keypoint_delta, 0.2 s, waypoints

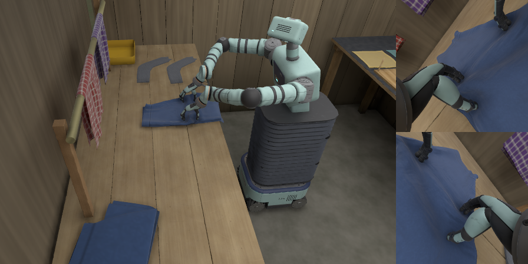R -17 1077 1528, 0 100 0, -98 0 -19, 57, tips 13 4 104, 18 73 105, 3 76 105. L -3 1076 1354, 0 100 0, 100 0 0, 60, tips 13 -3 105, 18 -75 105, 3 -75 105. Base. Camera 1893, 2 66 75, 100 -4 0

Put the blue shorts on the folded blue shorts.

R503500500490501498510501501t500505500i500494500m500495500 L503500499491501501507501501t500496500i500505500m500505500
